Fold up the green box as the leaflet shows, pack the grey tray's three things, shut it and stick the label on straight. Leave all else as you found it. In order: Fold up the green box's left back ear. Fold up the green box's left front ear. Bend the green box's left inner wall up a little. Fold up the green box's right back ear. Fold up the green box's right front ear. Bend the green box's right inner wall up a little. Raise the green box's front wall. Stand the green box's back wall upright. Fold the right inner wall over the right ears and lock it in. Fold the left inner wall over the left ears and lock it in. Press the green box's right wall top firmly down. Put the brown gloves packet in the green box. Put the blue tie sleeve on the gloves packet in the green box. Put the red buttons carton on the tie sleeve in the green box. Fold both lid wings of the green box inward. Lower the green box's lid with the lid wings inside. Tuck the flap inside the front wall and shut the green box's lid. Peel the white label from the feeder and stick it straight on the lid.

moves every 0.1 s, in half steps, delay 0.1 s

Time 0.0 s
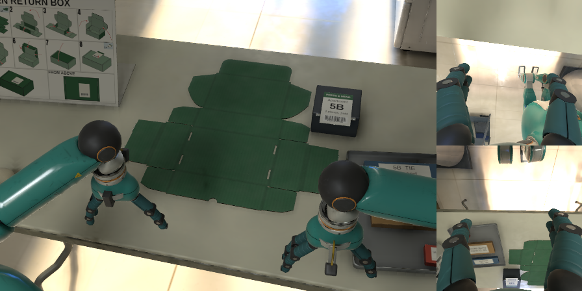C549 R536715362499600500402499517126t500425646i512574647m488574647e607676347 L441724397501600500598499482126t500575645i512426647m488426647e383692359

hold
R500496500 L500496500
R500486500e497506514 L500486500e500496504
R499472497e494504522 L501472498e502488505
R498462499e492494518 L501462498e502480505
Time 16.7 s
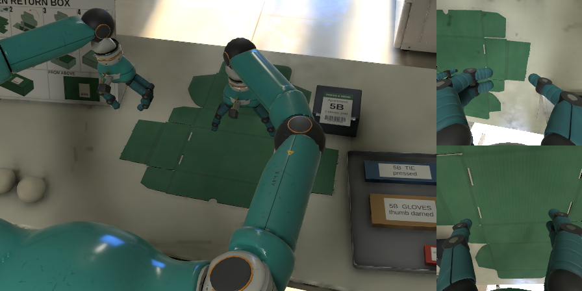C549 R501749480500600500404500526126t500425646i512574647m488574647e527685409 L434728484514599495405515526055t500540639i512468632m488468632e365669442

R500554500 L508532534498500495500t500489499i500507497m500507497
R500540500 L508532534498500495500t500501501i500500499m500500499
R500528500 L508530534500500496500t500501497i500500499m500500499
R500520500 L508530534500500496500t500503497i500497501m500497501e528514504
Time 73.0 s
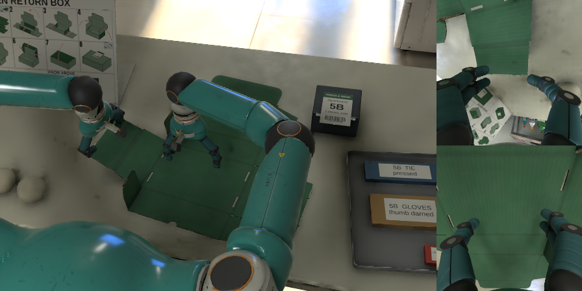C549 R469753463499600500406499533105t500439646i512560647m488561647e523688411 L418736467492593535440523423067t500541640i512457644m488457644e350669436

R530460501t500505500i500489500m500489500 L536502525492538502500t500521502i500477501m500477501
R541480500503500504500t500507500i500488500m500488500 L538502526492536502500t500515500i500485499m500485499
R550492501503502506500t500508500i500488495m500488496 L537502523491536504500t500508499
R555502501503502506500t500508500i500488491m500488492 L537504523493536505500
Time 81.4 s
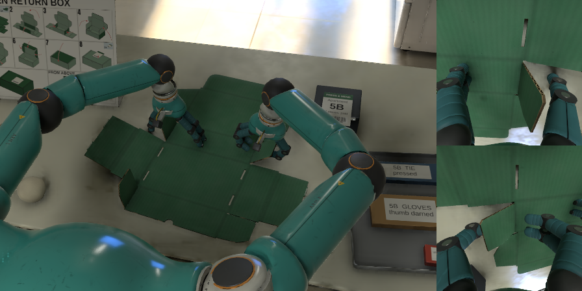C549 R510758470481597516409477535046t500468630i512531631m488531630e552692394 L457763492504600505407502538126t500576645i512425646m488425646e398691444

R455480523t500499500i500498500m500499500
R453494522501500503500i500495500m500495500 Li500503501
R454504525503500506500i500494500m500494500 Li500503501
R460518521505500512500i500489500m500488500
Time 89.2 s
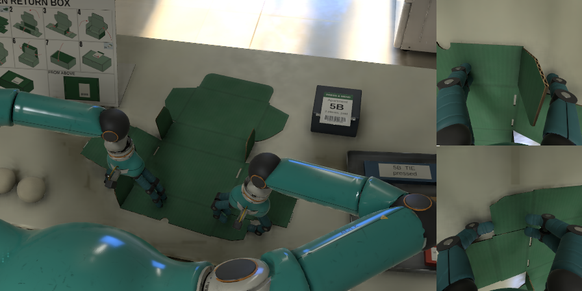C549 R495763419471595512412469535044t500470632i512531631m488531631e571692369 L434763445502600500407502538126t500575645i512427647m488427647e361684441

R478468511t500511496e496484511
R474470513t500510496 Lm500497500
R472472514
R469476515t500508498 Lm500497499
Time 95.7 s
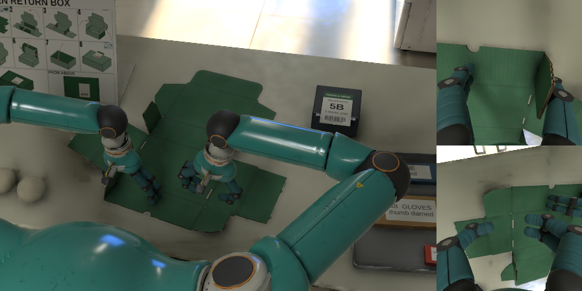C549 R480742426478597509410477537046t500467630i512531630m488531630e560685387 L431760446500600500407500538119t500568648i512434649m488429647e359682441

L485426510t500507498i500492498e481452489
L501422510i500494498m500498499
L523430515t500502499
L554458530500502500500
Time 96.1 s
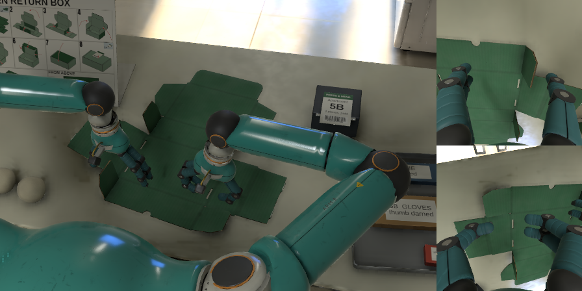C549 R480742426478597509410477537046t500467630i512531630m488531630e560685386 L428744448500600500407500538126t500574646i512427647m488427647e355673439

L579482547
L593496555500502500500
L595502556500504500500
L591506554
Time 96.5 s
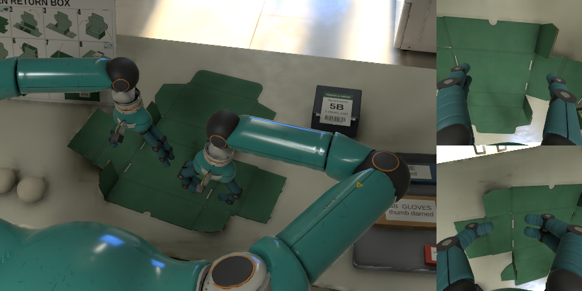C549 R480743426479597509410477537046t500467630i512531630m488531630e560685387 L443737457500600500408500539126t500575646i512426647m488426646e370672443

L584514547501502498500e588512503
L561534534e564520500
L539556524501500498500e542532498
L518576513e523542499
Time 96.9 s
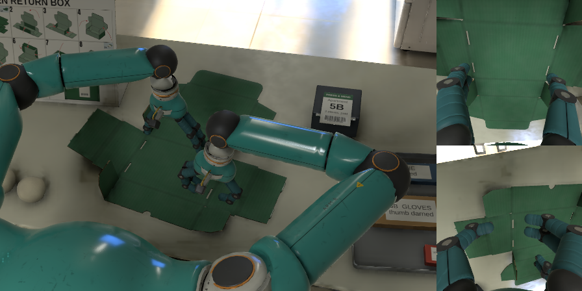C549 R480743426479597509410477537046t500467630i512531630m488531630e560685387 L462742468500600499409501541126t500575646i512426647m488426646e392678445

L504584505e512544500
L500574500
L501560498
L500542500
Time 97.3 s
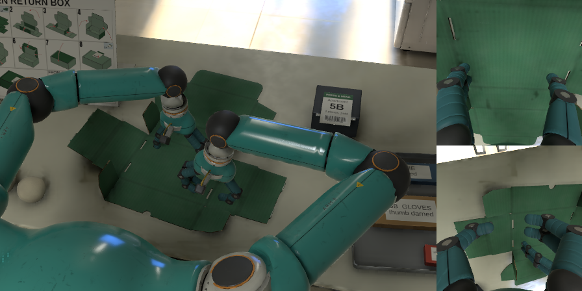C549 R480743426478597509410477537046t500467630i512531630m488531630e560685387 L463759469500600499409501541126t500575646i512426647m488426646e394687444

L498528499
L500512500
hold
hold
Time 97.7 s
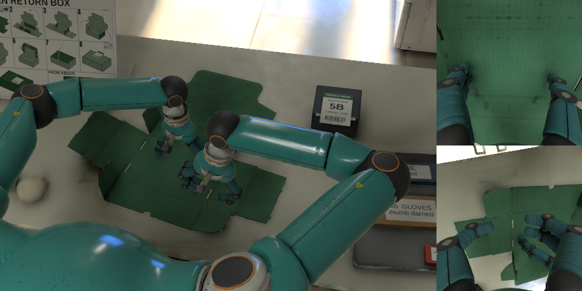C549 R480742425478597509410477537046t500467630i512531630m488531630e560685386 L463763469501600500409501541126t500576645i512426647m488426646e395688444

hold
R504502500 L501506498m500501500
R524512498500498500500 L512506495500496500500
R544520495500494500500 L525508491498492499500i500500499
R552524493500492500500 L534506489498492499500
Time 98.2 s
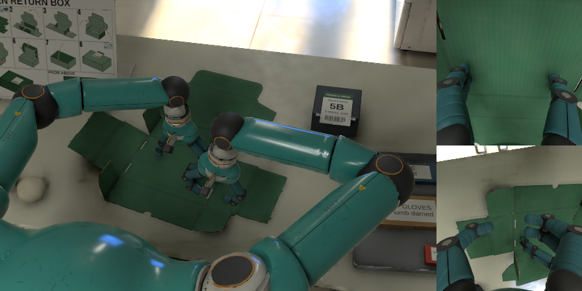C549 R483744425478597508409477536046t500467630i512531630m488531630e561685385 L465763468501600500408501539126t500577644i512426647m488427647e395689444

R553526491500494500500 L534506489500490500500t500496502
R553526491500494500500 L534506489500490500500m500499500
R553526491500494500500 L532506488500490500500t500494503i500499500
R552526493500494500500e522492462 L534506489500490500500t500493503
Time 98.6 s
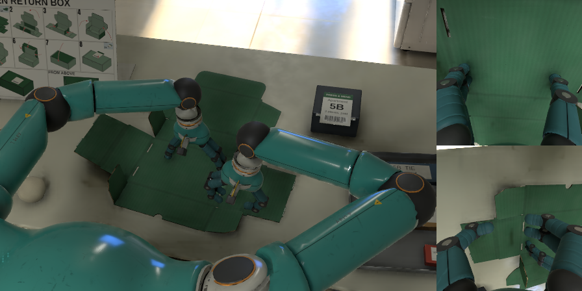C549 R495750423478597508408477531046t500467630i512531630m488531630e568686375 L472763466501600500405501532126t500578644i512426646m488426646e402690443

R550524493498494499500 L532506488500490500500
R531512497500496500500 L520506493t500493503
R510504499500498500500 L506506497t500493503i500501501m500501501
R500500500 Lt500493503
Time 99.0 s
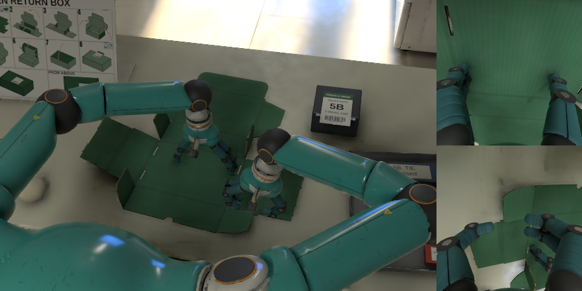C549 R504754422478597507407477528046t500467630i512531630m488531630e571685368 L477763465500600500404500527126t500577645i512425646m488425646e407690441

Lt500493503
hold
Li500502501
R500500500 Lt500493503
R501498498 Lt500493502m500502500
Lt500492502
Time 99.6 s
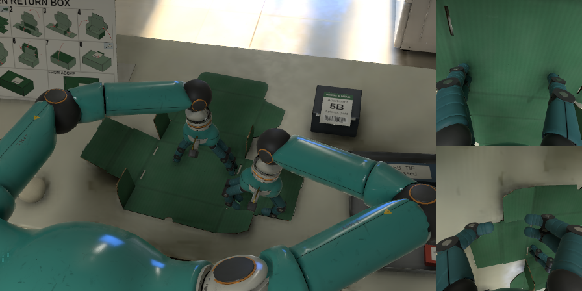C549 R504754422478597507407477527046t500467630i512531630m488531630e571685368 L477763465501600500404500527126t500576646i512425647m488425647e407690441

hold
hold
Li500502500m500502501
R496510500500502500500 L502508497
R489530499500504500500 L502510497
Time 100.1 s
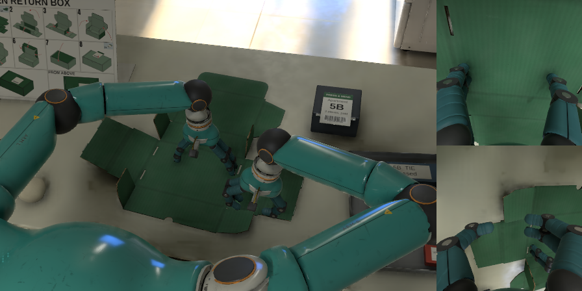C549 R504753422478597507407477528046t500467630i512531630m488531630e572685368 L477763465500600500404500527126t500575645i512425646m488425646e407690441

R486542497500506500500 L501512498i500503501
R486544497500506500500 L501514498
R489538499 L501516498t500493503e500502500
R493528501500502500500 L501520498
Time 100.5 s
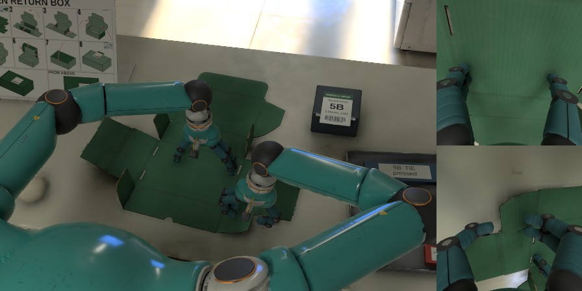C549 R500763421478597507408477531046t500467630i512531630m488531630e570691370 L477763465501600500404500527126t500576645i512426646m488426646e408690441

R495518502 Lm500502501
R490508506
R481502510 Lm500502501
R474502513
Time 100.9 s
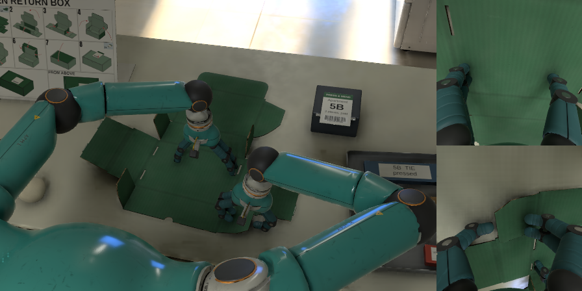C549 R498765421479597508408477532046t500468629i512531630m488531630e569692372 L477763465501600501404500527126t500576645i512426646m488426647e408689441

R474498513 Lt500492504i500502502
R483492509
R489482508
R487470507 Lm500502501
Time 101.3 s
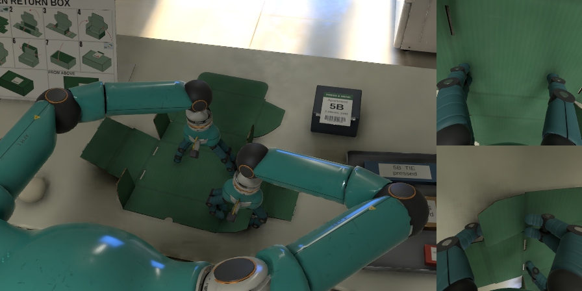C549 R494764423479597507408477532046t500467630i512531630m488531630e567694376 L477763465501600501404500527126t500576646i512426647m488426647e408689441

R482460508 L499522497t500492503
R473460512e483478527
R463466516
R457474519t500501499 Li500502500
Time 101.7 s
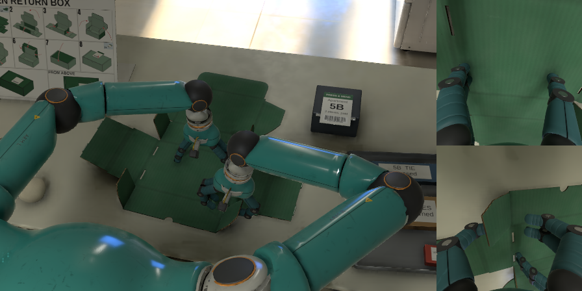C549 R488755425478597508408477532047t500467630i512531630m488531630e565690380 L477763465501600501404500527126t500575646i512426647m488426647e408689441

R454486520t500500501 Lt500492502
R452498519502500505500t500505499i500496499m500496499
R455510518504500509500t500510497i500492498m500492498
R463524516506500515500t500516494i500487496m500488496 Lt500491503
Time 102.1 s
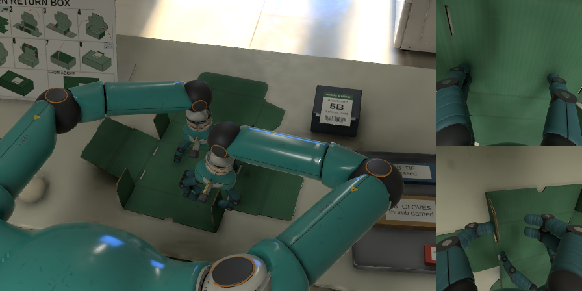C549 R478753429476597508409475532044t500468630i512529630m488529630e558691387 L477763465501600501404501527126t500576645i512426646m488426647e408689441

R473532512505500516500 Lm500502501
R479534509505500512500t500509497i500492498m500492498
R483532506504500509500t500504500i500495500m500494500
R487530507t500504500i500495500m500494500
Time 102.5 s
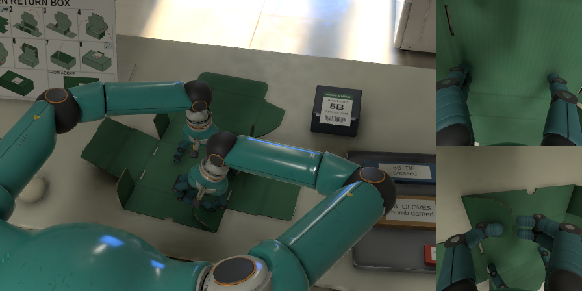C549 R471759431467594512411465531018t500483625i512517627m488518626e557697388 L477763465501600501404501527126t500576645i512426646m488426647e408689441

R493524505501500503500t500505500i500494500m500494500 Lt500490504
Rt500507498i500493499m500493499
R502500501t500505499m500495500
R504488500498500499500t500498502i500502502m500502502 Li500503501
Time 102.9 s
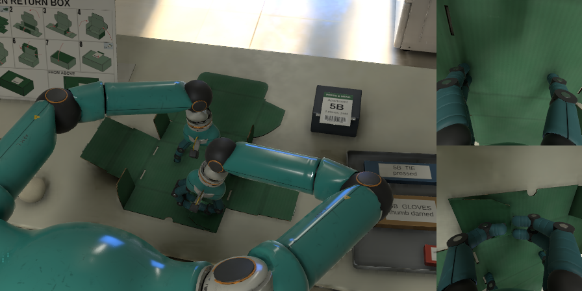C549 R470763431465593512412463530005t500489624i512511626m488511626e556701388 L477763465501600501404500527126t500575645i512426646m488426647e408689441

R512474500498500495500t500488505i500511504m500511504
R518458496498500492500t500483504i500518504m500518504
R526446494495500488500t500489505i500509503m500509503
R535444490493500487500t500487502i500512501m500512501e510448499
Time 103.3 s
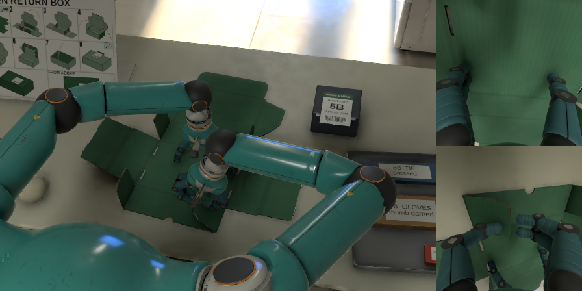C549 R473756430469595511411468531027t500478628i512521630m488522630e557697388 L477763465501600501404500527126t500575645i512426646m488426647e408689441

R542442487495500488500t500491502i500508500
R550442485497500489500m500507500 Lt500490504
R542454487495500493500
R522478494t500500499 Li500503502
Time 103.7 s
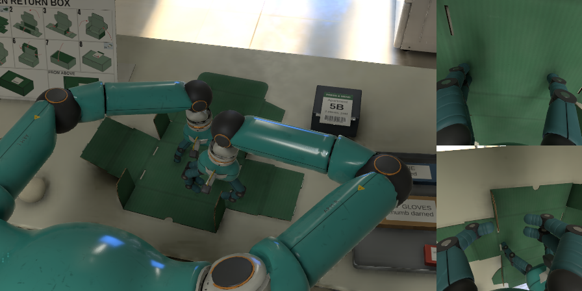C549 R483743427478597508408476532045t500468630i512530630m488530631e560686386 L477763465501600501404500527126t500575645i512426646m488426647e408689441

R506496501498500499500
hold
hold
Lt500490503
hold
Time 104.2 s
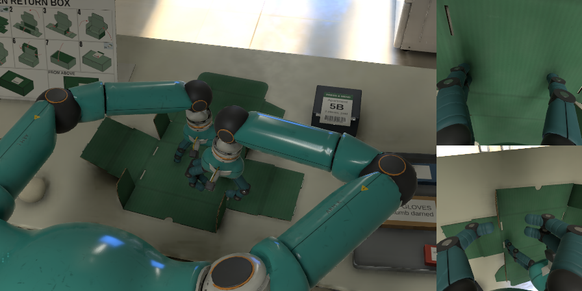C549 R484741426479597507408478532046t500468629i512531630m488531631e562684384 L477763465501600501404500527126t500575646i512426647m488426647e408689441

R502502505
Lm500503500
R501502503
Li500504501
Lm500503501
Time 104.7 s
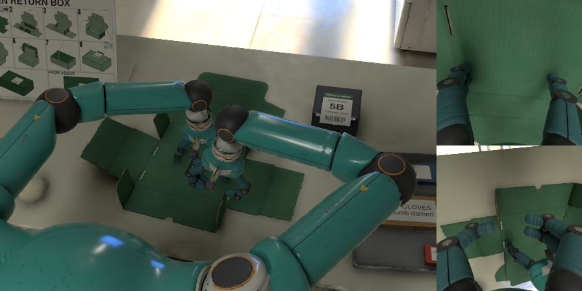C549 R484741427479597507408478532046t500468629i512531630m488531631e561684384 L477763465501600501404500527126t500575645i512426647m488426646e408689441

R503502502500504500500
R531502499500534500500 Lt500489504
R564502497502570501500 Lm500503502
R578502496503586499500
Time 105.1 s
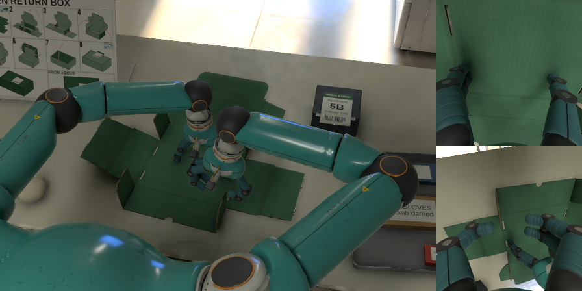C549 R487741427480597509412478542046t500468629i512531630m488531631e563683382 L477763465500600500404500527126t500575645i512426646m488426646e408689441

R578502496500588500500 L499522497m500503502
R576504495500590500500e526480450
R578504496503590499500
R577504498503588499500 L499524497
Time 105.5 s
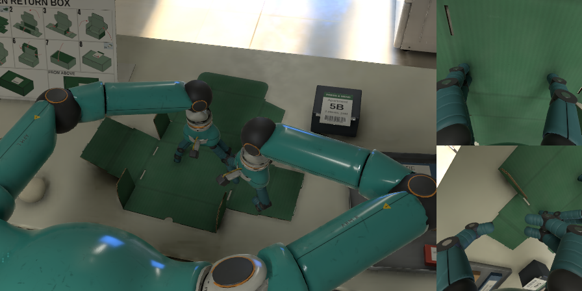C549 R504742426490597521458477588046t500468629i512531630m488531631e571680369 L477763465500600501404500527126t500575645i512426646m488426646e408689441

R574508498500584500500
R561522498500570500500
R547538499500554500500
R530558501500534500500
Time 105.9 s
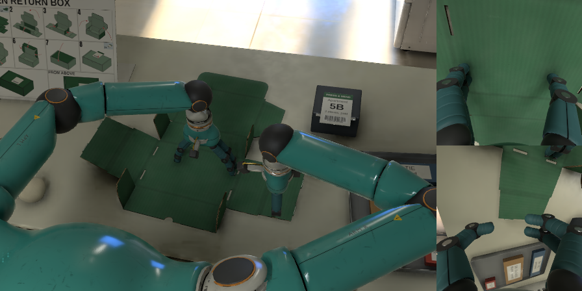C549 R520744425504597524516476596046t500468629i512531630m488531631e574679362 L477763465501600501404500527126t500575645i512426646m488426647e408689441

R514572503500516500500 L499526497i500505502
R505574503e498528508
R502566501
R501550503
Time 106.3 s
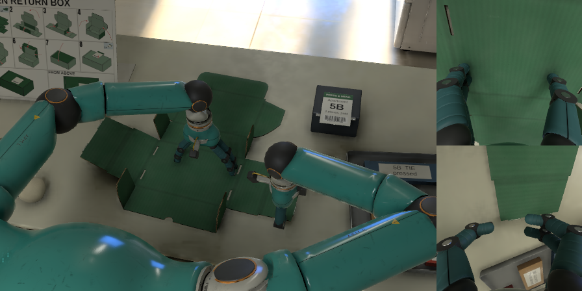C549 R524758425508597522532476592046t500468629i512531630m488531631e574685362 L477763465501600501404500527126t500575645i512426646m488426647e408689441

R501536503
R501520503 L499528497
hold
Rt500499501
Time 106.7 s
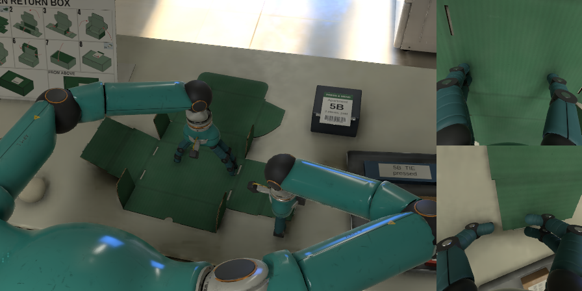C549 R524765425508597522532476592045t500469629i512531630m488531631e574689363 L477763465501600501404500527126t500575645i512426646m488426647e408689441

hold
R503508504 Lt500488504
R503506511
R507506520t500499502
